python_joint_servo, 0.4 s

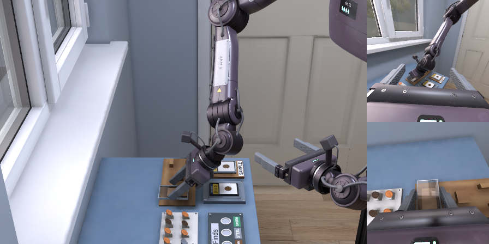R joints 51 31 -110 78 -8 -61 -48, 515 -193 35, 63 -28 -73, -40 -92 1, 58. L joints 13 65 -65 110 -4 36 -151, 346 54 262, 21 -98 -7, -98 -20 -6, 110. Torso joints 859. Camera 926 927 948, -32 -80 -51, -93 38 -2
right.servo_j([0.887, 0.535, -1.929, 1.353, -0.141, -1.060, -0.844])
right.gripper.move(0.058)
left.servo_j([0.226, 1.126, -1.140, 1.927, -0.062, 0.626, -2.636])
left.gripper.move(0.110)
torso.move(0.859)

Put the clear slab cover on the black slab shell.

right.servo_j([0.887, 0.603, -1.902, 1.531, -0.187, -1.173, -0.836])
right.gripper.move(0.054)
left.servo_j([0.226, 1.127, -1.140, 1.928, -0.061, 0.626, -2.636])
